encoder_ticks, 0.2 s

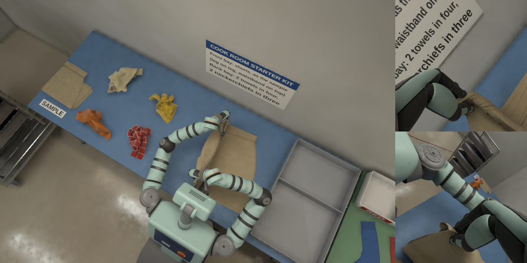R joints 123 39 -44 110 139 -95 43, 351 75 235, 0 0 -100, -6 100 0, 0, tips 11 25 104, 17 37 104, 3 39 105. L joints 104 41 -41 72 77 -95 64, 753 104 162, 21 -3 -98, -97 15 -21, 0, tips 14 -24 104, 18 -37 104, 4 -34 103. Torso joints 88. Base. Camera 132 -111 1707, 28 19 -94, 51 -86 -2
3453,2492,1549,3294,3627,966,2539,0,11,25,104,17,37,104,3,39,105,3226,2518,1585,2864,2924,963,2776,0,14,-24,104,18,-37,104,4,-34,103,88,0,0,2048

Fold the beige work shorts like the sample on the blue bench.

3432,2524,1561,3323,3644,963,2529,0,17,61,86,14,16,90,5,27,97,3234,2503,1580,2855,2917,962,2784,0,18,-59,87,14,-17,91,5,-26,98,88,0,0,2048
